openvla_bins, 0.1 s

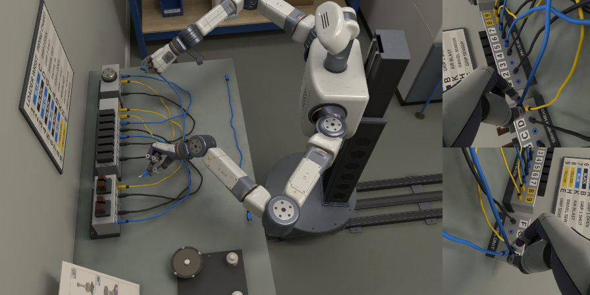R -289 -310 1702, -75 11 65, -36 76 -54, 0, tips 14 35 125, 18 54 126, 6 45 63, -10 43 56, -22 42 51. L -235 76 1433, -64 74 21, 56 64 -53, 0, tips 14 -37 125, 16 -56 126, 7 -45 64, -10 -43 57, -22 -42 51. Base. Camera 1322, -2 -57 -82

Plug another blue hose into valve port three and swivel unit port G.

123 132 125 128 122 115 0 127 127 128 127 129 128 128 128 128 128 128 128 128 128 128 122 118 135 127 138 137 0 128 128 128 128 128 128 128 128 128 128 128 128 128 128 128 128 128 128
